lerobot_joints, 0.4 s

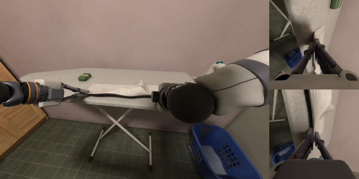R joints 151 25 62 133 -125 -77 28, 462 -78 909, 81 0 -58, 58 -3 81, 4. L joints 146 89 64 135 -111 -44 -45, 456 261 908, 76 -34 -55, 58 -2 81, 3. Torso joints 376. Camera 154 6 1151, 82 6 -58, 7 -100 0
{"right_j1.pos": 151.4, "right_j2.pos": 24.6, "right_j3.pos": 62.3, "right_j4.pos": 133.3, "right_j5.pos": -124.5, "right_j6.pos": -76.7, "right_j7.pos": 27.9, "right_grip.pos": 3, "left_j1.pos": 146.1, "left_j2.pos": 89.4, "left_j3.pos": 64.4, "left_j4.pos": 135.1, "left_j5.pos": -110.7, "left_j6.pos": -44.1, "left_j7.pos": -45.3, "left_grip.pos": 2, "t1.pos": 376.2}

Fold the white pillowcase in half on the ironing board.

{"right_j1.pos": 151.5, "right_j2.pos": 24.6, "right_j3.pos": 62.3, "right_j4.pos": 133.3, "right_j5.pos": -124.5, "right_j6.pos": -76.8, "right_j7.pos": 27.9, "right_grip.pos": 5, "left_j1.pos": 146.8, "left_j2.pos": 91.4, "left_j3.pos": 64.9, "left_j4.pos": 137.1, "left_j5.pos": -109.7, "left_j6.pos": -45.8, "left_j7.pos": -45.8, "left_grip.pos": 0, "t1.pos": 376.2}
